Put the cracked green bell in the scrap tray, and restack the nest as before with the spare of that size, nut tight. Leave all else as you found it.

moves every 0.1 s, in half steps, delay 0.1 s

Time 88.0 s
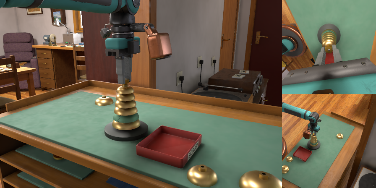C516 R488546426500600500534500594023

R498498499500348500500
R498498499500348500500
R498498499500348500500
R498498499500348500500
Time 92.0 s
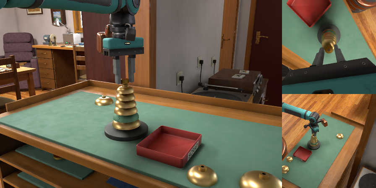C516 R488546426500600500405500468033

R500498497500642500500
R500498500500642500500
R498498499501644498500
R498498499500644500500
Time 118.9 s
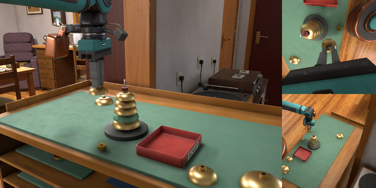C516 R467550413500600500473500404015

R474626481
R483622486
R489606491
R493586492
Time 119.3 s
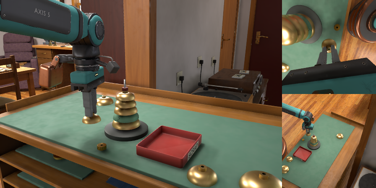C516 R463570411500600500473500404015

R497562495
R498542496
R500524497
hold
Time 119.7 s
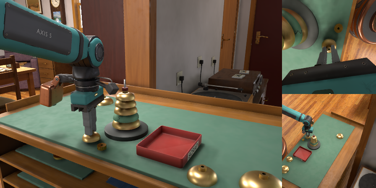C516 R463581410499600500473500404015

hold
hold
R500500500500500500517
hold
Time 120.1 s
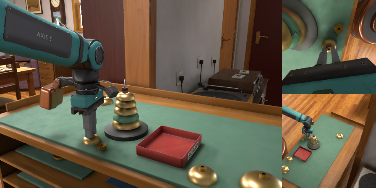C516 R463581410500600500474500404015

hold
hold
R500496497
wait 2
R500486497
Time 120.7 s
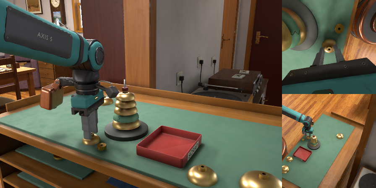C516 R463582410500600500474500404032

R501470498
R504436501
R511404506
R521380512
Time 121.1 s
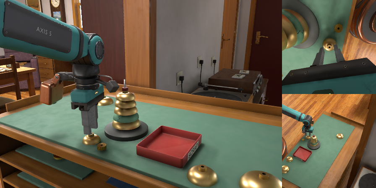C516 R463574411500600500474500404032

R533370519
R549370529
R561376536
R574384545
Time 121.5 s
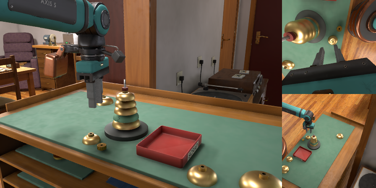C516 R470554415499600500474500404032

R582396548
R585418551
R580442547
R562472535
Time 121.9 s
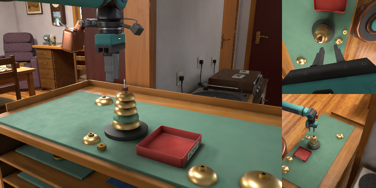C516 R482540423499600500474500404032

R541494523
R521504509
R507504503
R503502500
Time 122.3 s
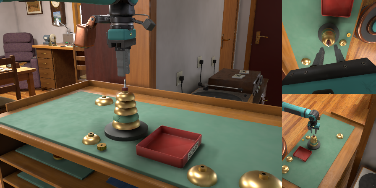C516 R488540426499600500474500404032

hold
hold
hold
R501522498
R500544500
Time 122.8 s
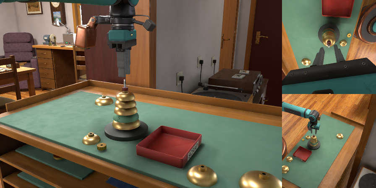C516 R488540426500600500474500404032

R498560499
R498558499
R500540497
R500520497
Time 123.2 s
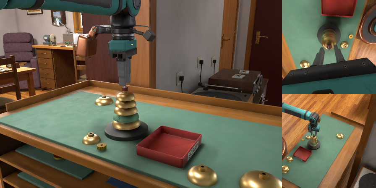C516 R488548426500600500474500404032

hold
hold
hold
R498498499500500500468
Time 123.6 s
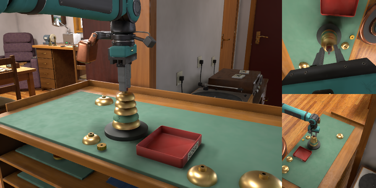C516 R488551426500600500474500404032

hold
hold
hold
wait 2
R500480497
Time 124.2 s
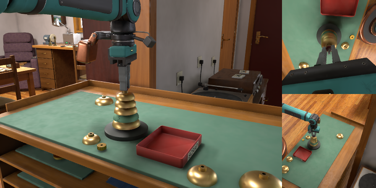C516 R488551426500600500474500404017

R500462497
R500442497
R497434497
R484444500500502500500
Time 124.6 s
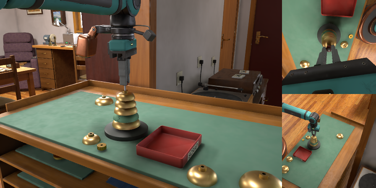C516 R488544426499600500474500404017

R467468499500504500500
R445512501500510500500
R426552502500514500500
R415586503500518500500
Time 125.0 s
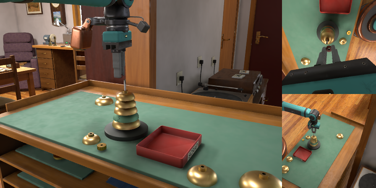C516 R481544426500600500469500405017

R413606502500518500500
R416616502500520500500
R419622501500520500500
R428622500502520501500
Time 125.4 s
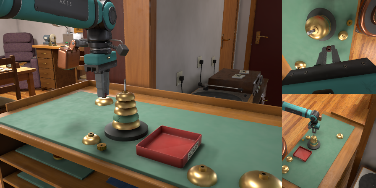C516 R468561427500600499459500409017

R436622500502518501500
R452608499502516501500
R467590499502512501500
R483566499
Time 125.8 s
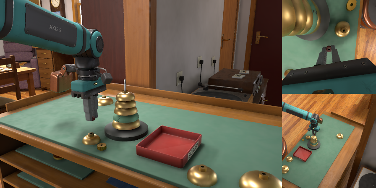C516 R460578428500600500452500412017

R491546498500504500500
hold
R500510497
hold
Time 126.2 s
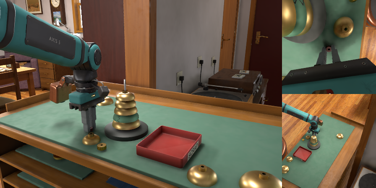C516 R458585428500600500450500414017

hold
R501500498500500500516
hold
hold
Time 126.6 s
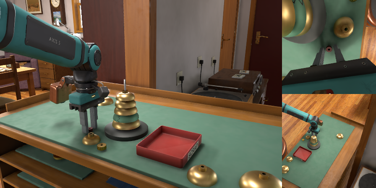C516 R458586428500600500450500414033

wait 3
R500486497
R501470498
R508436496500494500500
R518406497500490500500
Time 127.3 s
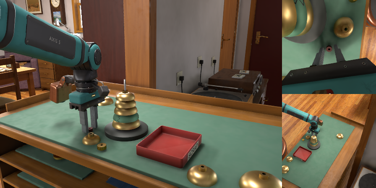C516 R458583428500600500450500414033

R534384496500484500500
R549374496500482500500
R563374495500480500500
R578378493500480500500
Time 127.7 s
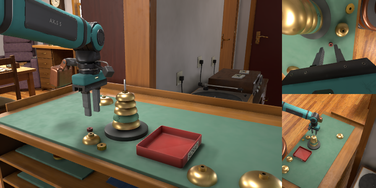C516 R464566428500600500457500410033

R586384493500480500500
R592390492500480500500
R589406492500482500500
R580422493500484500500
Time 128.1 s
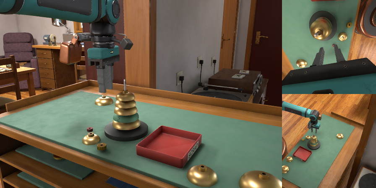C516 R477548427499600500467500405033

R563450495
R545472495500492497500
R527488496
hold
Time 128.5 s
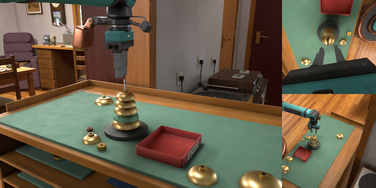C516 R487540426500600500473500404033

R504498498500500500500
hold
R501498498
hold
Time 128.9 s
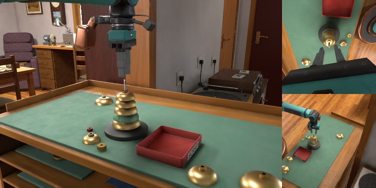C516 R488540426500600500474500403033

hold
R500514497
R500530497
R500550497
R498560499
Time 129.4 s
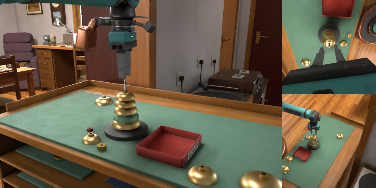C516 R488543426500600500474500404033

R498556499
R498546499
R498528496
hold
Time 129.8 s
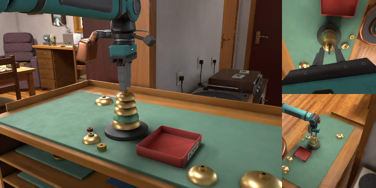C516 R488552426500600500474500404033

hold
hold
hold
R498498499500500500467
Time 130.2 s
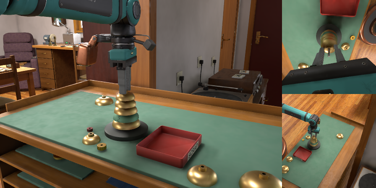C516 R488553426500600500474500404033

hold
hold
hold
hold
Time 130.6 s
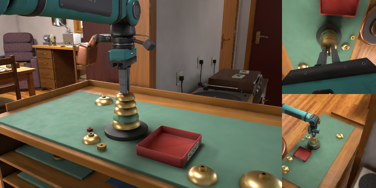C516 R488553426500600500474500404015

hold
R501480498
R501458498
R500430497
R497410500
R491408514
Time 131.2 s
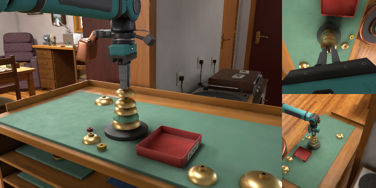C516 R488547426500600500474500404015

R482418532
R468450559
R457486581
R451528589
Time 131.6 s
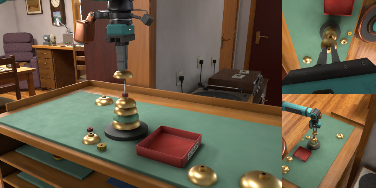C516 R485535432500600500474500404015

R452562587
R459590575
R465606562
R475618547
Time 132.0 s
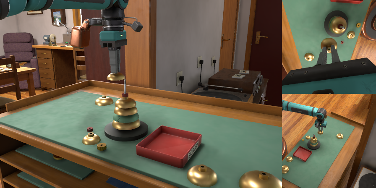C516 R478545445500600499474499404015

R479626535
R485626524
R490620515
R494604508
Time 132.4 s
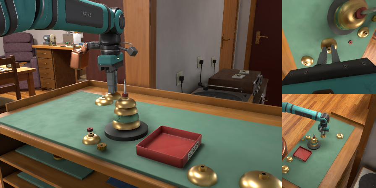C516 R475565451500600500474500404015

R497584503
R498562499
R500542497
R500524497
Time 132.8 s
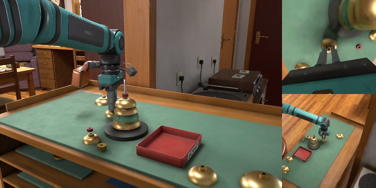C516 R474579452500600500474500404015

R500510497
hold
hold
R501498498500500500517
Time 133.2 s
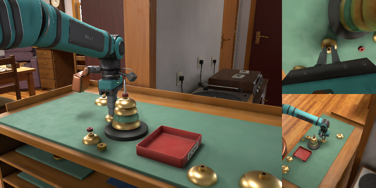C516 R474581452500600500474500404015

hold
hold
R500498497
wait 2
R500486497
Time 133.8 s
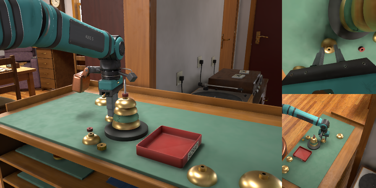C516 R474581452500600500474500404032

R500468497
R502434494
R506404487
R513382474
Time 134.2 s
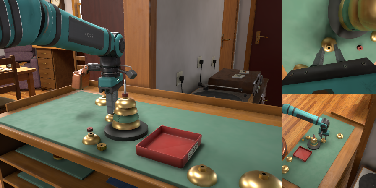C516 R474577452500600500474500404032

R519370461
R529370446
R534374432
R540384419
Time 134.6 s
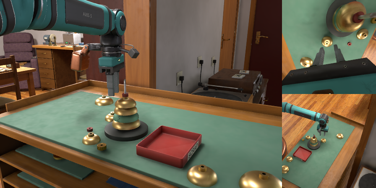C516 R478556446500600500474500403032

R543396412
R546420409
R542444416
R532474436
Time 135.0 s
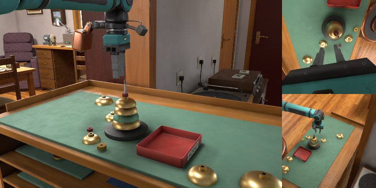C516 R483542435500600500474500403032

R521496458
R510506478
R504506488
hold
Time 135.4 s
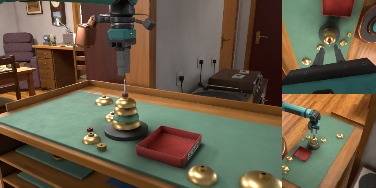C516 R488540426500600500474500403032

hold
hold
hold
R498516499
R498538499
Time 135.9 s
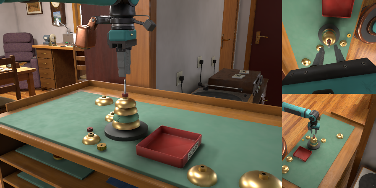C516 R488540426500600500474500404032

R498560499
R500572497
R500568497
R500556497
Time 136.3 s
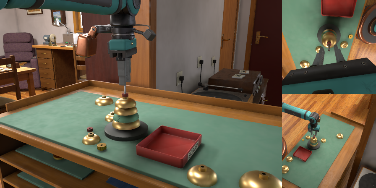C516 R488550426500600500474500404032

R498536499
hold
hold
hold
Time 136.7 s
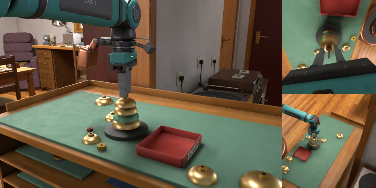C516 R488556426500600500474500404032

R500498497
hold
R500498497500500500468
hold
hold
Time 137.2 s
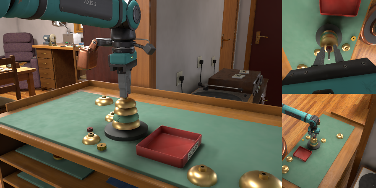C516 R488556426500600500474500404018

hold
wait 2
R498472499
R498446499
R498416499
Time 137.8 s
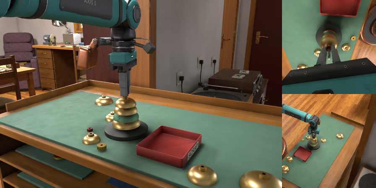C516 R488553426500600500474500404017

R500404500
R502416517
R505444538
R510494570
